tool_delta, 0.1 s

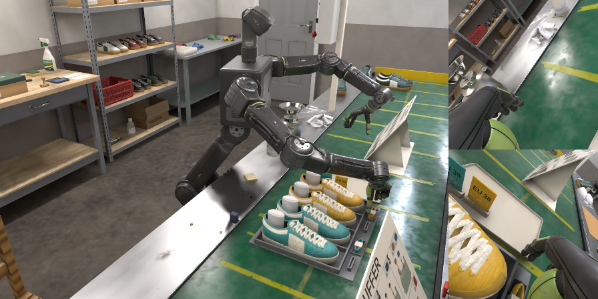R 556 800 1182, 2 100 1, 51 -2 86, 90, tips 15 -6 124, 23 100 125, 6 99 125, -10 40 66, -21 39 60. L 657 695 1682, -3 100 -1, 55 1 -83, 94, tips 15 7 124, 21 -101 126, 4 -101 125, -13 -102 121, -28 -99 105. Base. Camera 837, -1 43 90, 100 1 0

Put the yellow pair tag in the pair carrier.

R500500485500500500477t500512500i500486500m500488500r500500499l500500500 L500500500500500500501t500500500i500500500m500499500r500500501 B500500500
